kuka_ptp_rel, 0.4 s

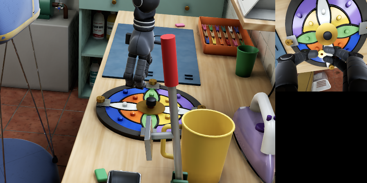R joints 125 51 -132 114 -70 14 -115, 684 -371 916, -1 1 -100, -12 -99 -1, 13, tips 0 -19 158, 15 15 159, -15 16 160. Torso joints 613. Base. Camera 869 -1579 1522, -14 88 -46, 98 19 7

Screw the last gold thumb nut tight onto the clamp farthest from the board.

PTP_REL {A1 -1.14, A2 4.30, A3 -1.38, A4 -10.21, A5 -2.39, A6 0.52, A7 -29.00}
GRIP(0.0)
SET_torso({t1 1.5})
